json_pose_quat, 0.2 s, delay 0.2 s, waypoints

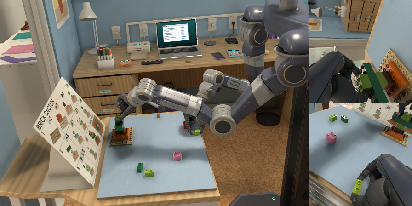R 371 19 862, -7 37 -92, 98 19 0, 16, tips 15 25 124, 16 66 126, 7 45 63, -10 42 56, -22 41 51. L 682 -8 941, 66 0 -76, 0 100 0, 14, tips 13 -26 124, 15 -66 125, 6 -45 63, -10 -43 56, -22 -42 51. Base. Camera 518 1196 1606, 1 -89 -45, -100 3 -8
{"right": {"position": [0.371, 0.019, 0.862], "rotation": [0.149, -0.624, -0.757, -0.125], "gripper": 0.016, "thumb": [0.015, 0.025, 0.124], "index": [0.016, 0.066, 0.126], "middle": [0.007, 0.045, 0.063], "ring": [-0.010, 0.042, 0.056], "little": [-0.022, 0.041, 0.051]}, "left": {"position": [0.682, -0.008, 0.941], "rotation": [0.350, -0.001, 0.937, 0.000], "gripper": 0.014, "thumb": [0.013, -0.026, 0.124], "index": [0.015, -0.066, 0.125], "middle": [0.006, -0.045, 0.063], "ring": [-0.010, -0.043, 0.056], "little": [-0.022, -0.042, 0.051]}, "base": [0.000, 0.000, 0.000]}

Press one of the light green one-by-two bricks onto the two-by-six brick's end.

{"right": {"position": [0.373, 0.019, 0.862], "rotation": [0.154, -0.620, -0.758, -0.128], "gripper": 0.000, "thumb": [0.016, 0.036, 0.122], "index": [0.017, 0.056, 0.123], "ring": [-0.010, 0.041, 0.057], "little": [-0.021, 0.041, 0.051]}, "left": {"position": [0.682, -0.009, 0.940], "rotation": [0.340, -0.003, 0.940, 0.001], "gripper": 0.000, "thumb": [0.018, -0.059, 0.111], "index": [0.021, -0.033, 0.111], "middle": [0.006, -0.045, 0.064], "ring": [-0.010, -0.043, 0.057], "little": [-0.021, -0.041, 0.052]}, "base": [0.000, 0.000, -0.001]}
